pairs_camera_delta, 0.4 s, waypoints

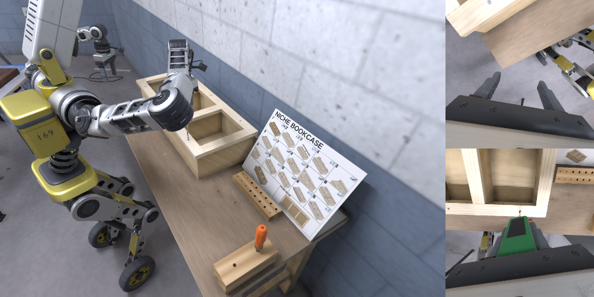R -139 -156 919, 0 75 66, 73 45 -51, 42. L -567 -364 1245, -3 78 63, -15 62 -77, 78. Base. Camera 810, 1 -75 -66

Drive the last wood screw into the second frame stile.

R: position x=+2 y=+11 z=+10 rotation rx=+0.3 ry=+0.1 rz=+0.3 grip=-10 | L: position x=+2 y=-1 z=+0 rotation rx=+0.0 ry=-0.1 rz=+0.1 | base forward=+0 left=+0 turn_left=+0.0
